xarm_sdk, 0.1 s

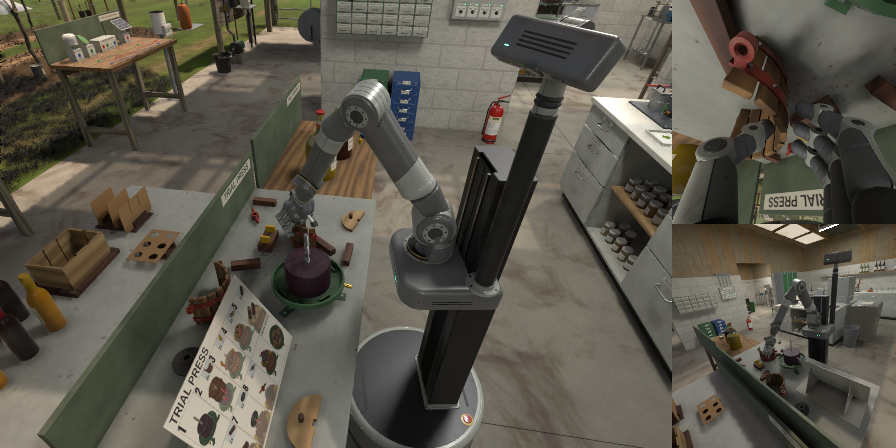R 500 -307 880, 25 -35 -91, 81 58 0, 25, tips 0 -25 176, 30 23 178, 0 23 178, -30 23 178. Base. Camera 370 878 1790, -2 -79 -61, -100 2 1
arm.set_servo_cartesian([499.9, -307.5, 880.1, -179.8, 25.1, 125.8])
arm.set_gripper_position(139)
arm.move_thumb(0.0, -25.2, 176.2)
arm.move_index(30.3, 22.8, 178.1)
arm.move_middle(0.0, 22.9, 178.2)
arm.move_ring(-30.3, 22.7, 177.9)
base.move(0.0, 0.0, 0.0)

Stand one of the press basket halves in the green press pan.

arm.set_servo_cartesian([500.2, -308.1, 880.0, -179.9, 25.0, 125.7])
arm.set_gripper_position(123)
arm.move_thumb(0.0, -22.7, 176.2)
arm.move_index(30.3, 20.9, 178.0)
arm.move_middle(0.0, 20.3, 178.2)
arm.move_ring(-30.3, 20.9, 177.9)
